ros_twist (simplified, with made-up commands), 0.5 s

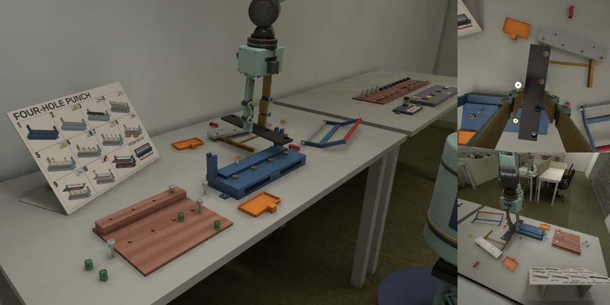R 352 -620 123, -1 -7 -100, -100 4 0, 55. Base. Camera 1210 102 486, -66 -65 -39, -70 71 0

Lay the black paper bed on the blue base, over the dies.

twist: {linear: {x: 0.086, y: 0.104, z: 0.005}, angular: {x: -0.06, y: 0.11, z: 1.23}}
gripper: {position: 0.049}
cmd_vel: {linear: {x: 0.000, y: 0.000}, angular: {z: 0.000}}
